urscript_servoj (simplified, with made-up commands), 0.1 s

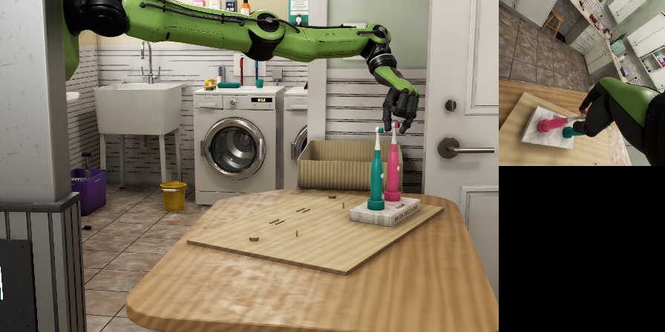R joints 46 68 21 -92 66, 207 -793 1068, -20 18 -96, -68 -73 0, 14, tips 15 27 124, 15 66 126, 6 45 72, -10 40 64. Torso joints 798. Base. Camera -1432 -641 1292, 98 11 -19, 11 -99 -1
servoj([0.8113, 1.1933, 0.3661, -1.6123, 1.1519])
rq_move(217)
set_thumb([0.015, 0.027, 0.124])
set_index([0.015, 0.066, 0.126])
set_middle([0.006, 0.045, 0.072])
set_ring([-0.010, 0.040, 0.064])
set_torso([0.798])
set_base([0.000, 0.000, 0.0000])

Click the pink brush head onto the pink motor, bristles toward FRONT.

servoj([0.8067, 1.2051, 0.4123, -1.6593, 1.1397])
set_thumb([0.015, 0.026, 0.124])
set_index([0.015, 0.067, 0.126])
set_middle([0.006, 0.044, 0.073])
set_ring([-0.010, 0.040, 0.065])
set_base([0.000, 0.000, 0.0001])
